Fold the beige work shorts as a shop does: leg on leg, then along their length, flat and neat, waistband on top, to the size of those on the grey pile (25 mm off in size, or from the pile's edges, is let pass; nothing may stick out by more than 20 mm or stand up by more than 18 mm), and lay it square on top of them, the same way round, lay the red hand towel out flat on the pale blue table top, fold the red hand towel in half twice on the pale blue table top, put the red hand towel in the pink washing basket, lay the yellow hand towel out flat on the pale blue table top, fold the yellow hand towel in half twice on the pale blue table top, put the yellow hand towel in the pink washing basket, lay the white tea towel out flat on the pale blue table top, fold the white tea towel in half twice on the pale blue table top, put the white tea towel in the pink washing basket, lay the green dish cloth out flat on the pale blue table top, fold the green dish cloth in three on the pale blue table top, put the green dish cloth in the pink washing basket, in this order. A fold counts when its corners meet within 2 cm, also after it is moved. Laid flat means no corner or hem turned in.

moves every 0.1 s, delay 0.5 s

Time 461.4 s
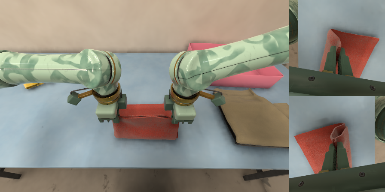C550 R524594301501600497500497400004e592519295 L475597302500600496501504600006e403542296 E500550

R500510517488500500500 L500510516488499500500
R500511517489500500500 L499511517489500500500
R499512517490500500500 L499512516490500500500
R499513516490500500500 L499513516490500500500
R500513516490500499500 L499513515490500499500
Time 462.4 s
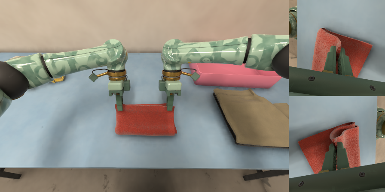C550 R523605320500589455502455411004e579534303 L475607319501589455499545589006e415549301 E500550

R500505503498500500500 L499505503
hold
hold
hold
hold
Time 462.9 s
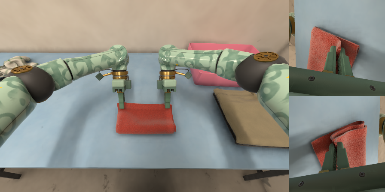C550 R523613327501581442502442419004e565548304 L474615326501581441499559581006e429555303 E500550

R500500502 L500500501500499500500
R501500504499500499500 L500500503
R500500504499499499500e491506499 L500500503500499500500
R501500504e494506499 L500500503
hold
hold
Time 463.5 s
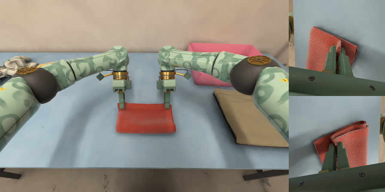C550 R523614328501581441502441419004e564548304 L474615326501581441499559581006e430555303 E500550

hold
hold
hold
R500499501505500500510e511500499 L499499501505500501506
R500499502511499500519e523500498 L499498502510500501518
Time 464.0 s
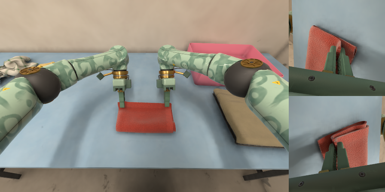C550 R523614330502581441502441419004e561550304 L474616328502581441498559581006e431555303 E500550

R500498503514499501500 L500497502513500501500
R500498503513500501512 L500498502513500500512
R500498504512500501500 L500498503512500500500
R500498503511500501512 L500499503511499500512
R500498503511500500500 L500499504510499501500
R500499504510500500512 L500499504510500501512
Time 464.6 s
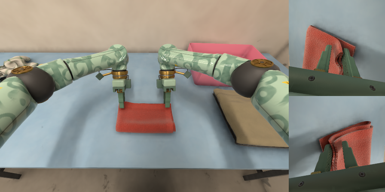C550 R523614331502588452503452412023e569550304 L474615329501588452497548588024e425554302 E500550

R499499505510500501500 L499498505510500501500
R500498506510500501512 L500498506510500500511
R500496506511500500500 L500496506511500500500
R501493507512500500509 L498493506512500501509
R507482508513500501500 L493482508513500501500
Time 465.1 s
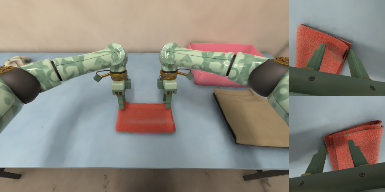C550 R523613333501596471503471404059e577548303 L474615331500596471497529596060e418553301 E500550

R512472509514500501500 L489472508514500500500
R510478505509500500500 L491478505509500500500
R503491501503500500500
hold
L500500500
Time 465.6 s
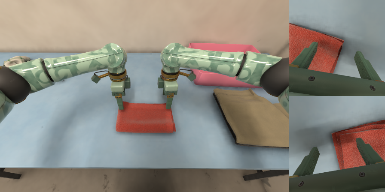C550 R525609337500600492503492400080e584545301 L473611335500600492497508600080e412551299 E500550

hold
hold
R507501497500501503500
R516503495500501507506
R525504491500502511500
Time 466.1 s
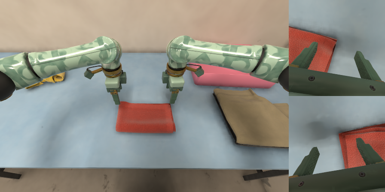C550 R527604338500600500503500400080e588542300 L471606336500600499497501600080e408548298 E500550

R528506489500502514504 L501499499
R526507490499502515500
R521508491499502515504
R517508492500501516500
R515509493500501516504
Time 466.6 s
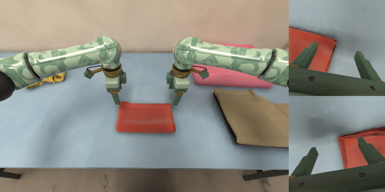C550 R533605336491600500501500400086e597545295 L471606336500600499497501600080e408548298 E500550

R513510494499500516500
R510511495500500515500
R506510496500500512500
R503507497500500509500
R501503499500500505500
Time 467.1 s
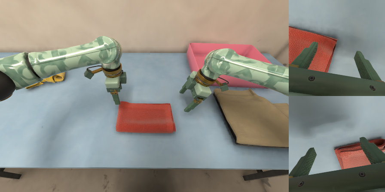C550 R544609332463593501499500400098e614553280 L471605336500600499497501600080e408548299 E500550

hold
hold
hold
hold
R497496498501497498503 L496497499502501500497
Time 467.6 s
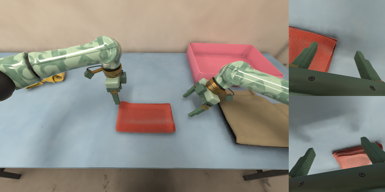C550 R547613331446584501499500400098e619558273 L471605336500600499497501600080e408548299 E500550

R494491498503494496500 L491494498503501500493
R491486498505491494500 L485490497505501500500
R489483497505489493500 L482488497505501500495
R487482497506487492500 L481487497506502500500
R487484497506487491503 L482488497506502500495
R487487498506487491500 L483490496506501500500
R486489498506487492500 L485492497506501501496
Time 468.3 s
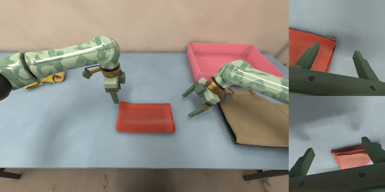C550 R546612331448585500503502400101e619557274 L469604336500600502497498600073e406547298 E500550

R486493498505486493500 L486494497506501501500
R486496498505486493500e485492515 L487496497506501500500
R484499497504485494500 L489498497505501500500
R483499497503485495503 L490499497505500500500
R482500497503485495500 L490499498505500500500
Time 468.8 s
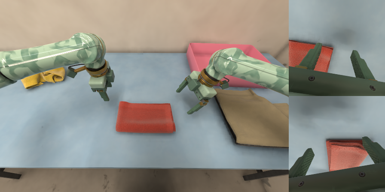C550 R539603329463593500529511405104e613552282 L459598334500599514500486599059e394545291 E500550

R482500497503484495500 L490499498506500500496
R481500497502484495500 L490499497506500500500
R481499498502484496500 L491499497506500500500
R481499498503485496500 L492499498506500500500
R482500498503485495500 L493499498505500500500
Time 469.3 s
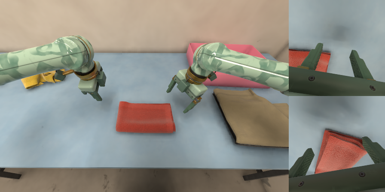C550 R530602328474597498554513417107e604550290 L453597333500597524501476597059e387545286 E500550

R483500498503484495500 L492499497505500500500
R483499498503484496500 L493499497506500500496
R483499499503485496500 L493499497506500500500
R485500499503485495500 L494499497506500501496
R486500499503484495500 L494499497506500500500
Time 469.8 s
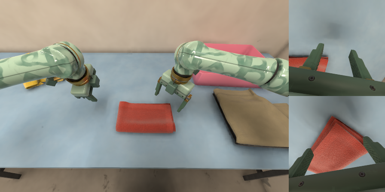C550 R520602327483599497577511437107e593549297 L448596332501594534502466594055e382547280 E500550

R487500500502484496500 L494499497506500500500
R488504499501484497500 L495500496509500500500
R489509499501484498500 L495501496512499500500
R491515499501484498500 L496502495513499500500
R492519499500484498500 L496502495512499500500
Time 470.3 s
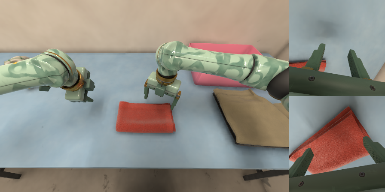C550 R512603326493600499593506463107e582548301 L445596331500590544502456590050e378548275 E500550

R493517499500487499500 L498502495510499499500
R495512499500491499500 L498502496507500499500
R498506499501495500500 L499500498504500500500
hold
R501500500500500500500
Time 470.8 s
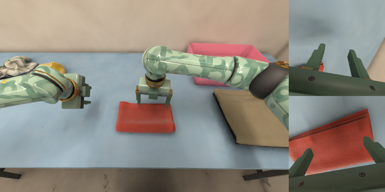C550 R506608326499600500600501492107e574553302 L442597329501580560501440580050e373551269 E500550

hold
hold
hold
hold
R500500499
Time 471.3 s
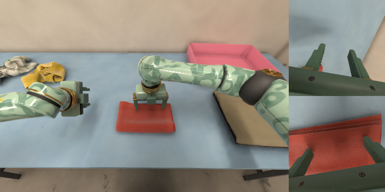C550 R504612326499600500600501504107e573556302 L441597328501574567499433574050e372553267 E500550

R500502499 L500500499
R500504500
R500504500
R500504499
R500504499
R500504499
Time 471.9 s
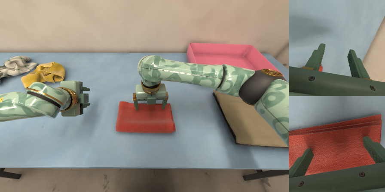C550 R504613326500600500600500504107e573556302 L441597328501574567499433574050e372553267 E500550

R500504500
R500503500
R500502500
R500502499
R500502499
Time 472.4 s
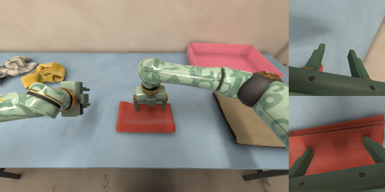C550 R504615326500600500600500504107e572558302 L441597328501574567499433574050e372553267 E500550

hold
R500501500
hold
R500501500
hold
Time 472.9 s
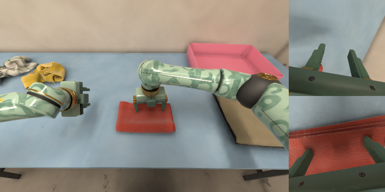C550 R504617326500600500600500504107e572559302 L441597328501574567499433574050e372553267 E500550

R500501499
hold
hold
hold
R500501500
R500502500500500501500
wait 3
R500502499500501500500
R500502499500503500500
R500501500500506500500
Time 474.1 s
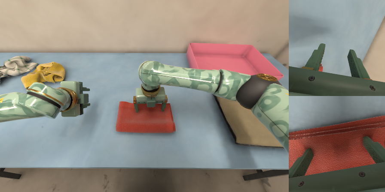C550 R504617326499600500600501504107e573559301 L441597328501574567499433574050e372553267 E500550

R500501500500510500503
R501502500500513500500
R501502500500514499500
R501501500500516499500
R500501499500518500500
R500502499500520500500
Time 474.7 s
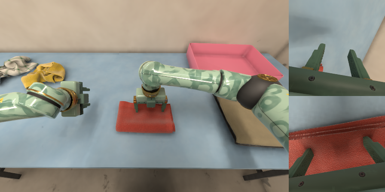C550 R504617326499600500600501498107e573559301 L441597328501574567499433574050e372553267 E500550

R501502500500522500500
R501502500500523500500
R501502500500524500500
R501501500500525500500
R501502499500527500500
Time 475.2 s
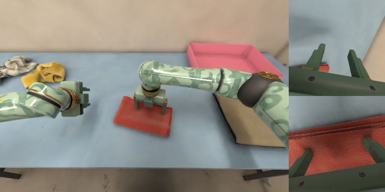C550 R504617326499600500596501470109e572557302 L441597328501574567499433574050e372553267 E500550

R500502499500527499500
R500502500500528499500
R500502500500529500500
R501502499500529500500
R501502499500529500500
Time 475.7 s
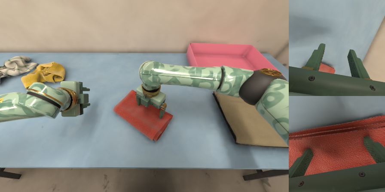C550 R504617326499600500578501437109e573555302 L441597328501574567499433574050e372553267 E500550

R501502500500530500500
R501502500500531500500
R501502500500531500500
R500502499500530500500
R500502499500530499500
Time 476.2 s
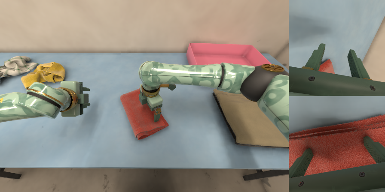C550 R504618326499600500534500406109e572552303 L441597328501574567499433574050e372553267 E500550

R500502499500530500500
R501502500501529500500
R501502500501529500500
R501502499500529500500
R500501499500528500500
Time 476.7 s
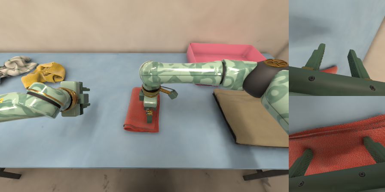C550 R504618326499600500480500402109e572549304 L441597328501574567499433574050e372553267 E500550

R500501500500526500500
R500502500500525500500
R500502500500525500500
R501502499500524500500
R501502499500522499500
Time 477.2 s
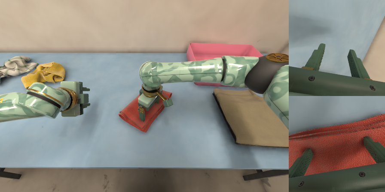C550 R504618326499600500438499422109e572546304 L441597328501574567499433574050e372553267 E500550

R501502500500521499500
R500502500500520500500
R501502500500518500500
R501502499500516500500
R500502500500514500500
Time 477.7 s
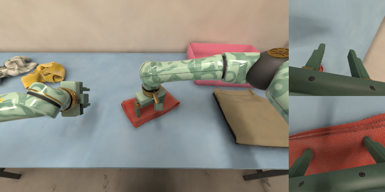C550 R504618326499600500408499460109e571543304 L441597328501574567499433574050e372553267 E500550

R500502500500511500500
R501502500500509499500
R501502499
hold
R501502499500501500500
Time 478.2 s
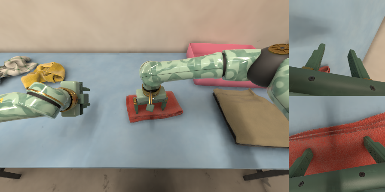C550 R504618326499600500400498490109e570541305 L441597328501574567499433574050e372553267 E500550

hold
hold
hold
R501502498
R501502496
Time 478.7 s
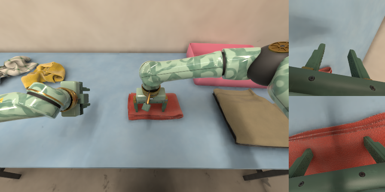C550 R504618326499600500400499500109e570540305 L441597328501574567499433574050e372553267 E500550

R501502494
R500501493
R500502492
R500502491
R500501490
R500501490500500500500
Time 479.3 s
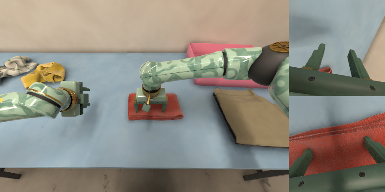C550 R504617325499600500400499500109e570540305 L441597328501574567499433574050e372553266 E500550

R501502490
R501502489
R500501489
R500501488
R500502488
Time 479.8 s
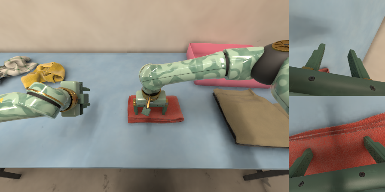C550 R504617321499600500400499501110e571539304 L441597328501574567499433574050e372553267 E500550

R500502488
R500502488
R500501487
R500501487
R500502488
